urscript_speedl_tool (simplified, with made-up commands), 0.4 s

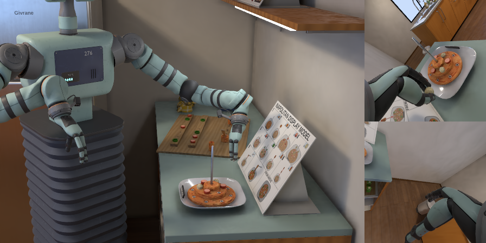R -303 502 1199, 0 100 0, 64 0 -77, 81, tips 13 -10 103, 18 89 104, 3 90 105. L 186 630 1496, 0 100 0, 17 0 99, 15, tips 12 -24 105, 17 -51 106, 3 -52 105. Base. Camera 752, 0 32 95, 100 0 0

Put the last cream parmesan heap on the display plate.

right: speedl(in_tool([-0.001, 0.000, 0.000, 0.00, 0.00, 0.00]), a=5)
right: rq_move(0)
right: set_thumb([0.000, 0.000, 0.000])
right: set_index([0.000, 0.000, 0.000])
right: set_middle([0.000, 0.000, 0.000])
left: speedl(in_tool([0.034, -0.227, 0.028, 0.00, 0.01, 0.72]), a=5)
left: rq_move(254)
left: set_thumb([0.000, 0.000, 0.000])
left: set_index([0.000, 0.000, 0.000])
left: set_middle([0.000, 0.000, 0.000])
set_base([0.000, 0.000, 0.000])
